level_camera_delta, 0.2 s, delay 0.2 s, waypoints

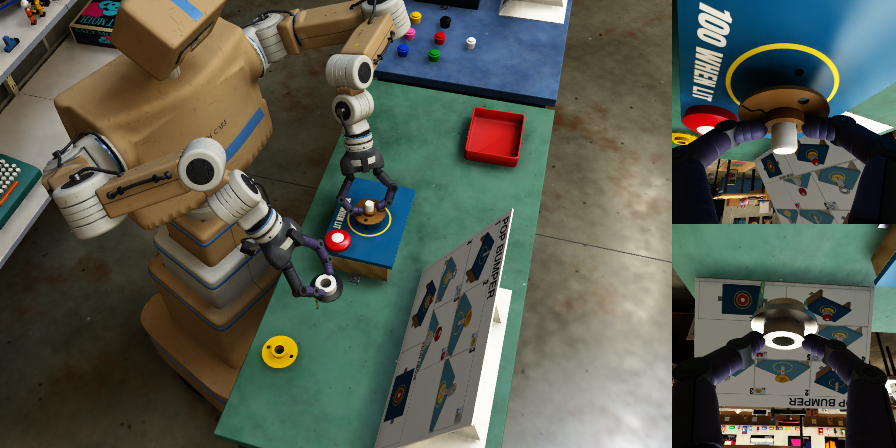R -65 987 638, 56 81 -16, 28 0 96, 31, tips 0 -25 146, 0 23 146. L 25 1126 899, 13 85 -51, 97 0 24, 26, tips 0 22 129, 0 -21 130. Base. Camera 1215, -3 79 61, 100 4 0

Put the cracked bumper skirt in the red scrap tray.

R499499500500500500486t500512496i500483494 L510450510500500501486t500488494i500520489 B500501500
